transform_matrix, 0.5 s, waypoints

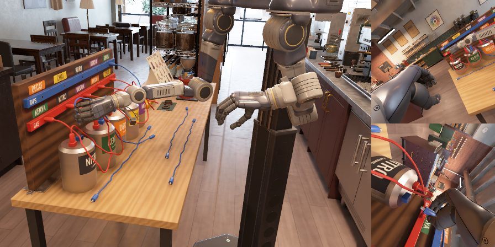R 669 -188 285, 82 -50 -29, 52 85 0, 11, tips 14 33 124, 21 59 126, 4 59 125, -13 54 122, -28 55 109. L 287 269 398, 37 -31 -88, -78 41 -47, 27, tips 15 -26 124, 21 -67 125, 4 -68 125, -13 -68 121, -27 -70 109. Base. Camera 743 1010 734, -37 -85 -37, -92 38 4
right matrix: -0.247 0.521 0.817 0.669 0.156 0.854 -0.497 -0.188 -0.956 0.004 -0.292 0.285; gripper: 0.011; thumb: 0.014 0.033 0.124; index: 0.021 0.059 0.126; middle: 0.004 0.059 0.125; ring: -0.013 0.054 0.122; little: -0.028 0.055 0.109
left matrix: -0.506 -0.780 0.368 0.287 -0.858 0.411 -0.309 0.269 0.090 -0.472 -0.877 0.398; gripper: 0.027; thumb: 0.015 -0.026 0.124; index: 0.021 -0.067 0.125; middle: 0.004 -0.068 0.125; ring: -0.013 -0.068 0.121; little: -0.027 -0.070 0.109
base: 0.000 0.000 0.000

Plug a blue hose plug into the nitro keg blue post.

right matrix: -0.189 0.521 0.833 0.669 0.115 0.854 -0.508 -0.185 -0.975 0.000 -0.221 0.275; gripper: 0.000; thumb: 0.018 0.063 0.112; index: 0.020 0.042 0.119; middle: 0.005 0.050 0.121; ring: -0.012 0.053 0.122
left matrix: -0.506 -0.780 0.368 0.287 -0.858 0.411 -0.308 0.269 0.089 -0.472 -0.877 0.397
